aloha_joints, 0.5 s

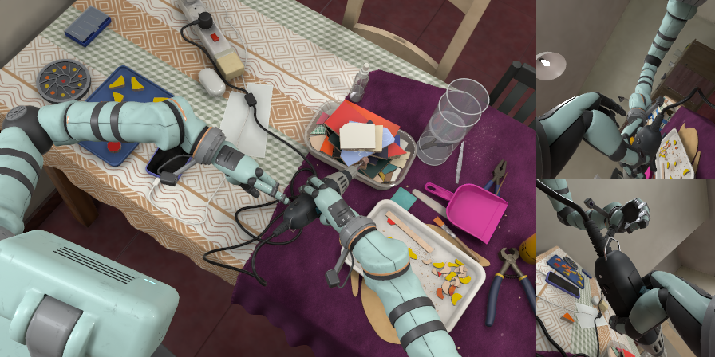R joints 85 64 -79 103 -8 17 82, 555 -31 179, 22 60 -77, 21 74 64, 19, tips 14 19 102, 17 53 106, 2 49 104. L joints 60 52 -32 118 110 -42 -19, 479 6 255, 22 -65 -73, -3 74 -67, 45, tips 13 0 104, 13 -78 105, 5 -37 62. Torso joints 171. Base. Camera 126 -202 1155, 38 23 -90, 63 -77 7
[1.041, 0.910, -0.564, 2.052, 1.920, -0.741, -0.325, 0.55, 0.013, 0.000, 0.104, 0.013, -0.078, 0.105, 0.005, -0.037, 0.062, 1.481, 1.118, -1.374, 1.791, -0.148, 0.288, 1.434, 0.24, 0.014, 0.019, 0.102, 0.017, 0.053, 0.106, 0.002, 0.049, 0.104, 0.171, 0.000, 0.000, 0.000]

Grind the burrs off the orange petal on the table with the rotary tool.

[1.056, 0.803, -0.615, 1.932, 1.929, -0.749, -0.383, 0.55, 0.013, 0.000, 0.104, 0.013, -0.078, 0.105, 0.005, -0.037, 0.062, 1.487, 1.122, -1.378, 1.795, -0.148, 0.285, 1.438, 0.06, 0.014, 0.028, 0.101, 0.017, 0.046, 0.104, 0.003, 0.048, 0.104, 0.171, 0.000, 0.000, 0.000]
